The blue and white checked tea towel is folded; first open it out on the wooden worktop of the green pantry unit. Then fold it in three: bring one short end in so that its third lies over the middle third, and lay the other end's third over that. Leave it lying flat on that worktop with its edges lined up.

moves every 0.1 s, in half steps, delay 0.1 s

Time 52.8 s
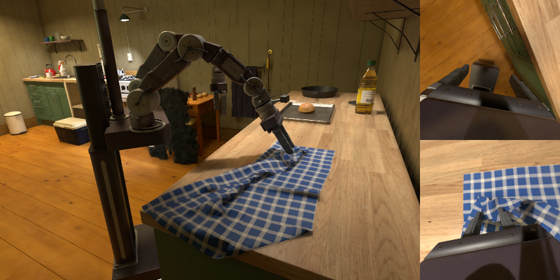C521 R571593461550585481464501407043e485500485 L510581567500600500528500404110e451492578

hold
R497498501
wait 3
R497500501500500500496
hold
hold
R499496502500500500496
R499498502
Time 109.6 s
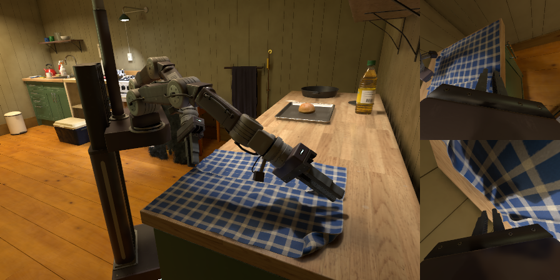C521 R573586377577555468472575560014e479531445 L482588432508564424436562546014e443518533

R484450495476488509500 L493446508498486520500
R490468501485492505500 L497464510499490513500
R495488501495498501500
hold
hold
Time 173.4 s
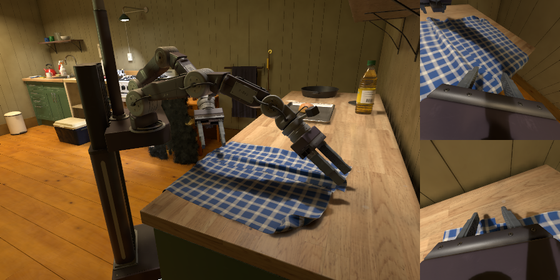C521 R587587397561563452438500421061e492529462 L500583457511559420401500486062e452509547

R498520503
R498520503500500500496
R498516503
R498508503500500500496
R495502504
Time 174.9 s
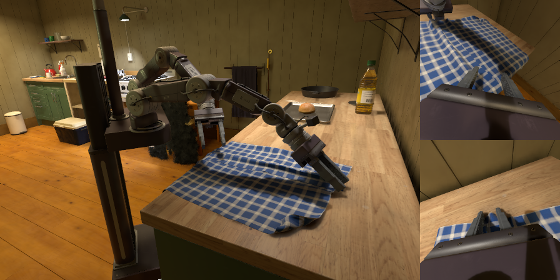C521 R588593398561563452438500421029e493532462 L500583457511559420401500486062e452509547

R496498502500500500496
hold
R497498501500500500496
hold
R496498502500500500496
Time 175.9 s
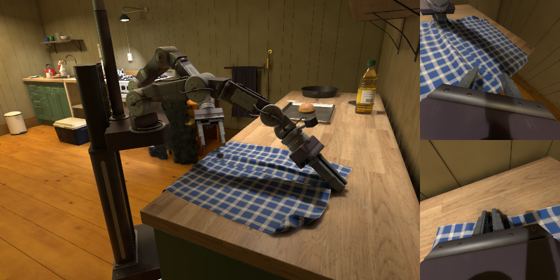C521 R585593395561563452439500421009e491531460 L500583457511559420401500486062e452509547

R477500484500500500497 L497498501
R479500485
R482500487500500500497
R488500493
hold
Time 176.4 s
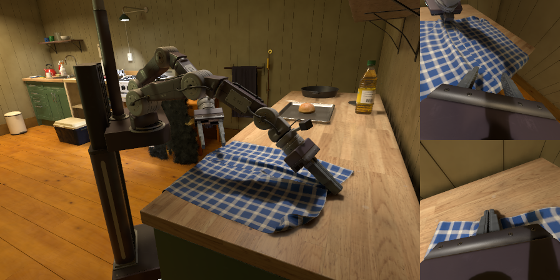C521 R581593391562562452439500421002e489528458 L500583457511559420401500486062e452509547

R497500501
hold
R496500502502500501506
hold
hold
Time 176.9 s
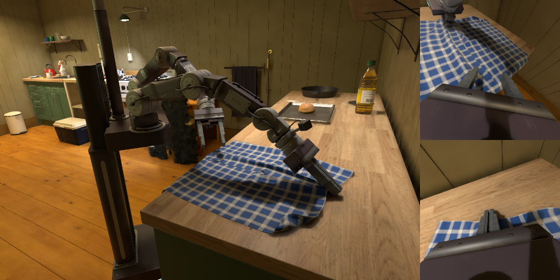C521 R580593391562563452439500421002e489528458 L500583457511559420401500486062e452509547

R497488501
R497478498499502502500
R495472497
R493474500
R495482501
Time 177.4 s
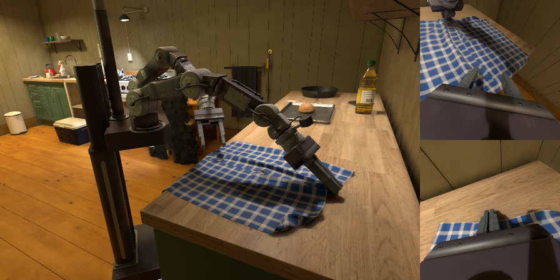C521 R580590390561563452438499421002e488526458 L500583457511559420401500486062e452509547

hold
hold
hold
hold
L493504500500502500460
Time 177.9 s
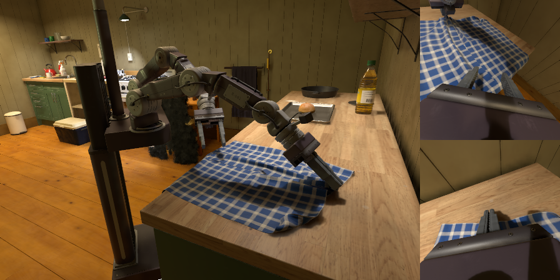C521 R580588390561563452438500421002e488526458 L500583457511559420401500486062e452509547

L488512500500502500460
L486520496500500500460
L488526497500500500482
L491526499
L496524502
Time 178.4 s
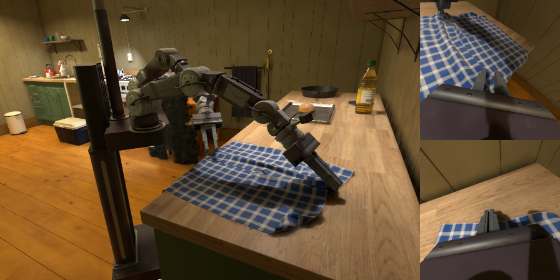C521 R580588390561563452438500421002e488526458 L498589456510559420401500487020e452511545

L496522502
L496518502
hold
L499502502
hold
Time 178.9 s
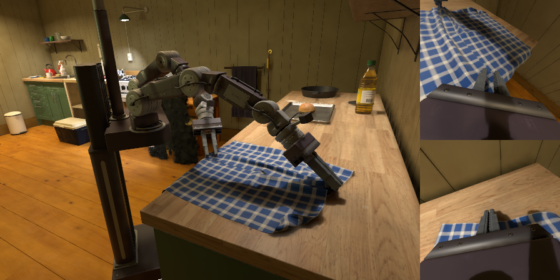C521 R580588390561563452438500421002e488526458 L498593456510559420401500487020e453513545

hold
L496498502
L496500502
hold
L497502501
L497504501
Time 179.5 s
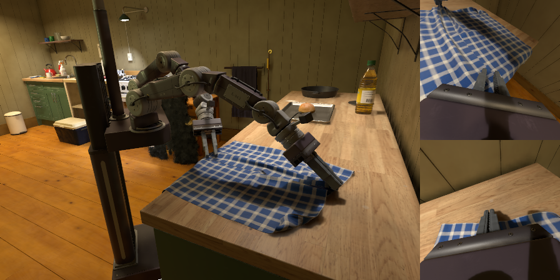C521 R580588390561563452438500421002e488526458 L498593456511559420401500487020e453514544

hold
hold
hold
R497498498510508492500
R496496495517518482500
R494496494521522480500
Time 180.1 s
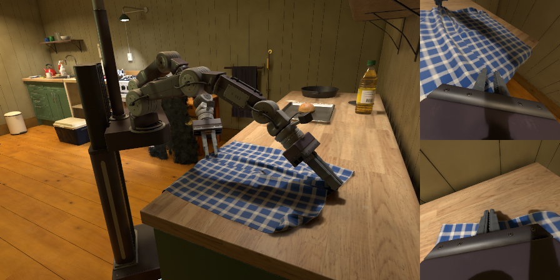C521 R580588390561563452435506424002e488526458 L498593456511559420401500487020e453514544

R492496493520522482500
R493496491522522483500
R493496491522524483500
R493496491521524480500
R492496490521522480500
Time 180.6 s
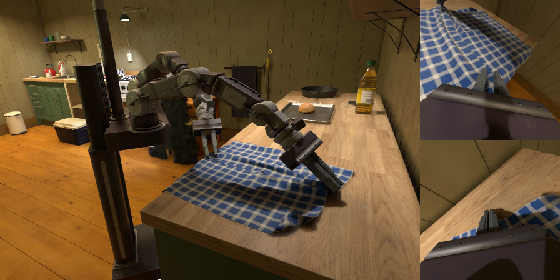C521 R579588387562562452424531443002e487526456 L498593456511559420401500487020e453514544

R493496491520522482500
R495498492520522482500
R494498494520522482500
R494498494523522481500
R493498496523522481500
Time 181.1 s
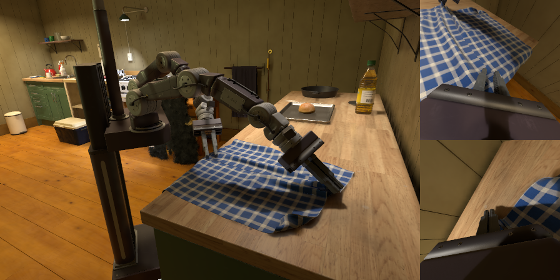C521 R577588385562561451422554468002e487526455 L498593456511559420401500487020e453514544

R495498497519520483500
R497498498511512490500
R497498501505504496500
hold
hold
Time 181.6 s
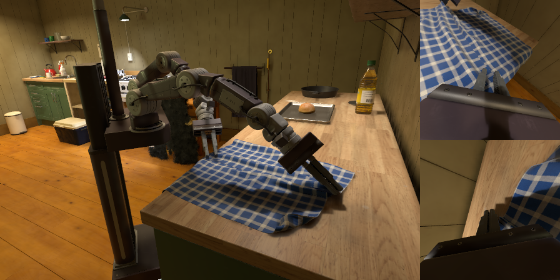C521 R577588384563561451425564484002e486526455 L498593456511559420401500487020e453514544

R499496502500500500522
R499496502500500500524
R496496500
R493494496497498501526
R488490486492492505500
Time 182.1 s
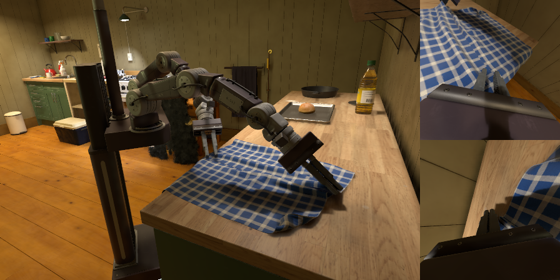C521 R577588384563561451425564484002e486526455 L498593456511559420401500487020e453514544

R482484475486482508532
R473480467480476509500
R465476465478474510512 L496502502
R458474465478474510500
R452476467475472511514
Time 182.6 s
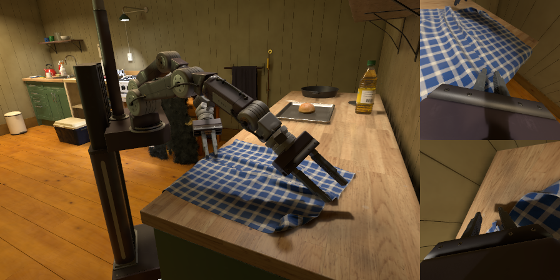C521 R570584376566559454425554461046e480524449 L498593456511559420401500487020e453514544

R447482468475470511500
R443486466473472510512
R441494470473472510500
R441500474473472510506
R444506476473472510500
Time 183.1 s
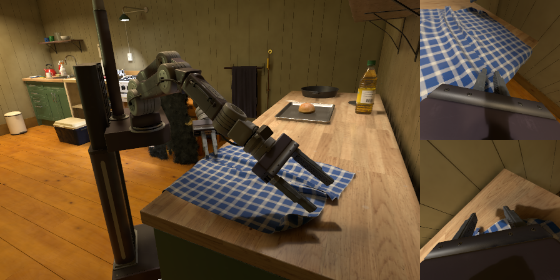C521 R556581367573555459435535432078e470520443 L498593456511559420401500487020e453514544

R450512479473472510500
R458516484472474509500
R466520487472474509500
R476526493472474509500
R485528498474476508500
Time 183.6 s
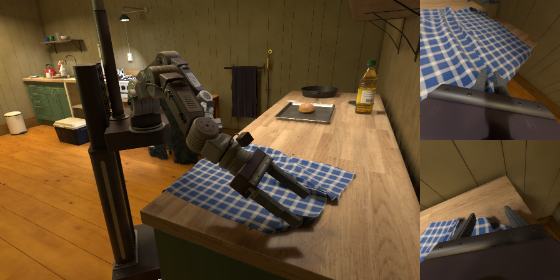C521 R545585361578551464453510412078e464524437 L498593456511559420401500487020e453514544

R493530500484484504500 L499502502500500500500
R497528498
R500518500
hold
hold
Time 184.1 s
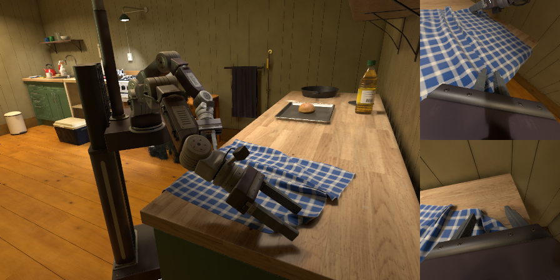C521 R544592360580550466461500408078e463530435 L498593456511559420401500487020e453514544

hold
R498498503
R498498503500500500482
hold
R501498503500500500467
R502498501
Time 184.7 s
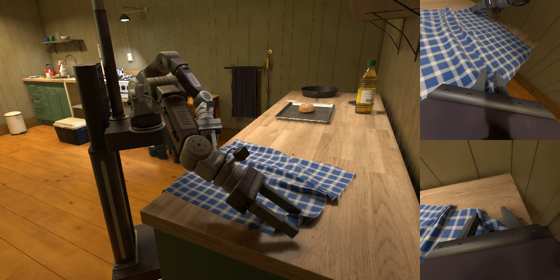C521 R544592361580550466461500408045e463529435 L498593456511559420401500487020e453514544

R503498499500500500488
R504498498
R507496497500500500491
R509494496
R509492496500502500497
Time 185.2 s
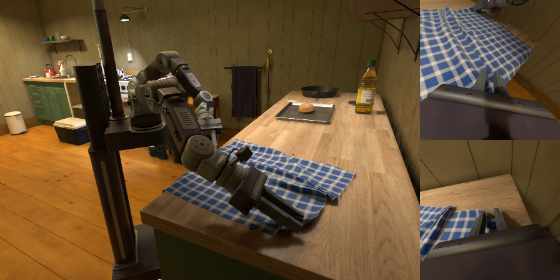C521 R546591359580550466461500408024e464532435 L498593456511559420401500487020e453514544

R508496498
R505498499500500500500
hold
R499496502
hold
